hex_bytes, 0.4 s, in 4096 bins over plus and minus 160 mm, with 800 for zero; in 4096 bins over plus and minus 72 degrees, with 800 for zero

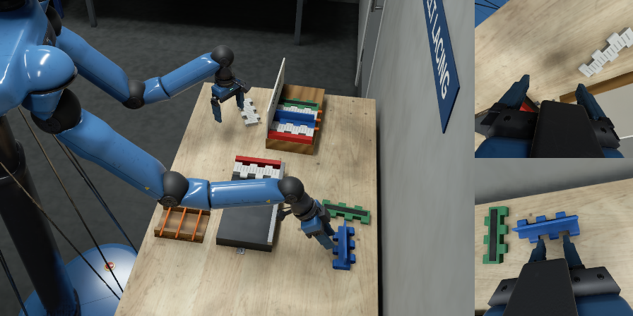R 258 1240 983, 55 83 -8, -13 0 -99, 36. L -35 1179 1502, 8 100 -1, 74 -6 67, 94. Base. Camera 2150, 0 68 73, 100 1 0

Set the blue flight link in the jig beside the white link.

7E07FF8938048047F79D7800800800800800800000800800800
